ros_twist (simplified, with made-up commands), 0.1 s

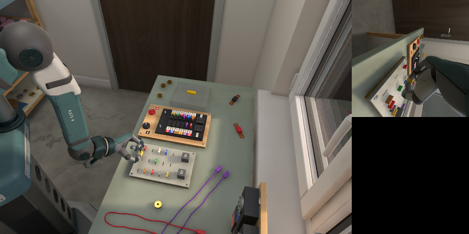R -2 510 751, 44 63 -64, -82 57 -1, 6, tips 18 31 107, 18 60 108, 7 44 67. Base. Camera 545 420 1533, -63 26 -73, 38 92 -1

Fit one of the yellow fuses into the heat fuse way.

twist: {linear: {x: -0.003, y: 0.002, z: -0.023}, angular: {x: 0.00, y: 0.00, z: 0.00}}
gripper: {position: 0.003}
thumb: {thumb_x: 0.000, thumb_y: 0.000, thumb_z: 0.000}
index: {index_x: 0.000, index_y: 0.000, index_z: 0.000}
middle: {middle_x: 0.000, middle_y: 0.000, middle_z: 0.000}
cmd_vel: {linear: {x: 0.000, y: 0.000}, angular: {z: 0.00}}
